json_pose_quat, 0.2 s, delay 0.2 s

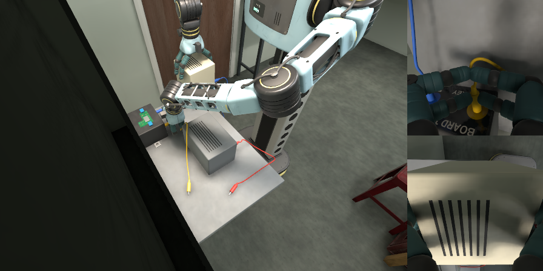R 346 -111 169, 0 0 -100, -99 -11 0, 112, tips 19 -71 126, 19 72 126, -19 72 126, -19 -70 126. L 504 -6 33, 2 -34 -94, 6 94 -34, 0, tips 19 1 107, 19 -11 108, -19 -10 108, -19 11 109. Base. Camera 627 531 662, -25 -54 -81, -88 48 -4
{"right": {"position": [0.346, -0.111, 0.169], "rotation": [0.002, 0.744, -0.669, 0.000], "gripper": 0.112, "thumb": [0.019, -0.071, 0.126], "index": [0.019, 0.072, 0.126], "middle": [-0.019, 0.072, 0.126], "ring": [-0.019, -0.070, 0.126]}, "left": {"position": [0.504, -0.006, 0.033], "rotation": [0.014, 0.028, 0.984, -0.173], "gripper": 0.000, "thumb": [0.019, 0.001, 0.107], "index": [0.019, -0.011, 0.108], "middle": [-0.019, -0.010, 0.108], "ring": [-0.019, 0.011, 0.109]}, "base": [0.000, 0.000, 0.000]}

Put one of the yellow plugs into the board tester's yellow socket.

{"right": {"position": [0.348, -0.111, 0.176], "rotation": [0.003, 0.743, -0.669, -0.002], "thumb": [0.019, -0.053, 0.133], "index": [0.019, 0.042, 0.134], "middle": [-0.019, 0.041, 0.134], "ring": [-0.019, -0.040, 0.134]}, "left": {"position": [0.504, -0.006, 0.032], "rotation": [0.012, 0.028, 0.985, -0.173], "gripper": 0.020, "thumb": [0.019, 0.018, 0.109], "index": [0.019, -0.018, 0.109], "middle": [-0.019, -0.018, 0.109], "ring": [-0.019, 0.018, 0.109]}, "base": [0.001, 0.000, 0.000]}
